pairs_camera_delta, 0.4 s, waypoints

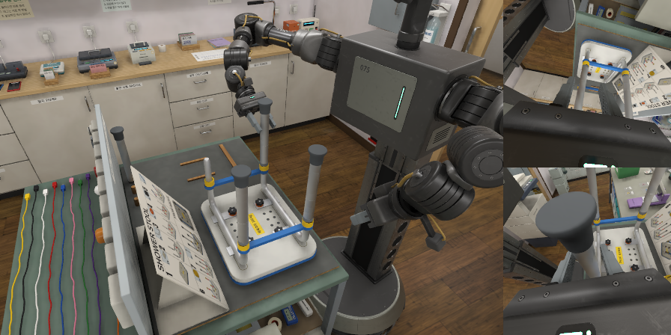R 47 -137 1085, 49 83 -26, -83 35 -44, 47. L 250 106 708, -23 33 92, -91 25 -32, 45. Base. Camera 876, -1 -79 -61

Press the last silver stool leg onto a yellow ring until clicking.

R: position x=-14 y=-13 z=+15 rotation rx=+0.2 ry=+0.2 rz=+0.4 grip=+1 | L: position x=+0 y=+0 z=+0 rotation rx=-0.5 ry=+0.5 rz=-0.1 | base forward=+0 left=+0 turn_left=+0.0
